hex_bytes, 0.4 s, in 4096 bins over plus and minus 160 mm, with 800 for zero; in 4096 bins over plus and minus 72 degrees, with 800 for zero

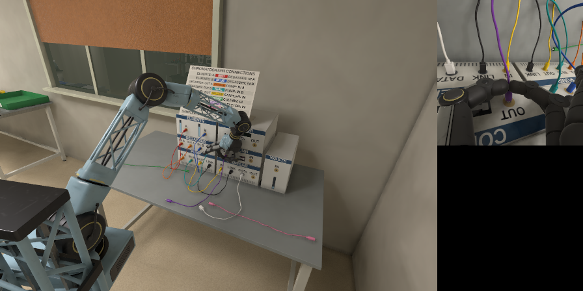R 55 623 1073, -25 92 29, -91 -33 26, 0, tips 0 -14 158, 30 113 166, 0 7 160, -30 114 166. Base. Camera 774, 2 45 89, 100 -4 0

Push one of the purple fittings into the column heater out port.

7E984C7E8800800800FF88008008008008227E680080080080080C7FF800800800
